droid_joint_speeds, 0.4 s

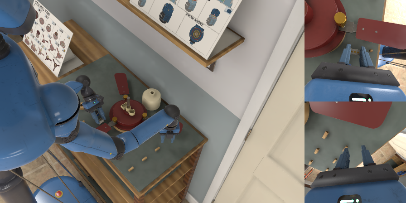R joints 3 24 71 0 -94 125, 580 -240 887, 0 0 -100, 79 -62 0, 38. L joints 0 -5 96 34 -90 91, 405 88 858, 1 -56 -83, -100 -1 -1, 30. Torso joints 776. Base. Camera -131 -797 2284, 45 44 -78, 75 -66 6

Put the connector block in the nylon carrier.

[0.00, 0.01, -0.01, 0.00, 0.01, 0.00, 0.59, 0.13, 0.41, -0.11, 0.01, -0.34, 0.08, 1.00, 0.000, 0.000, 0.000, 0.000]
